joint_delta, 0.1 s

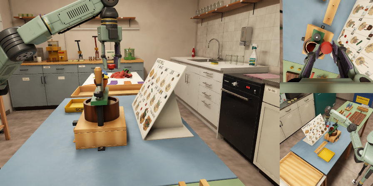R joints 55 118 -78 55 -72 115 -95, 756 -228 260, 0 0 -100, 98 22 0, 36. Torso joints 596. Base. Camera 661 -1011 337, 25 94 -25, 96 -27 -1

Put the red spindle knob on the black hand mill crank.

R527527478483529502301492 B500500500
